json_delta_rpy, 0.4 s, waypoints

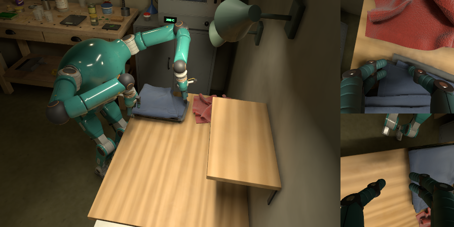R 413 -121 938, -12 28 -95, -32 90 30, 45, tips 0 -31 146, 12 30 147, -12 30 147. L 519 214 853, 11 18 -98, 61 -79 -8, 39, tips 0 29 145, 12 -28 147, -12 -28 147. Base. Camera 1090 -834 1783, -40 63 -66, 83 56 3

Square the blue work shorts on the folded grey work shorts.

{"right": {"position": {"x": -0.2, "y": 0.0, "z": 0.1}, "thumb": {"thumb_x": 0.0, "thumb_y": -0.1, "thumb_z": 0.0}, "index": {"index_x": 0.0, "index_y": 0.1, "index_z": -0.1}, "middle": {"middle_x": 0.0, "middle_y": 0.1, "middle_z": -0.1}}, "left": {"position": {"x": -0.5, "y": 0.3, "z": -5.3}, "grip": 0.32, "thumb": {"thumb_x": 0.0, "thumb_y": 0.3, "thumb_z": 0.1}, "index": {"index_x": 0.0, "index_y": 0.1, "index_z": 0.1}, "middle": {"middle_x": 0.0, "middle_y": 0.1, "middle_z": 0.1}}, "base": {"forward": 0.1, "left": -0.1, "turn_left": 0.0}}
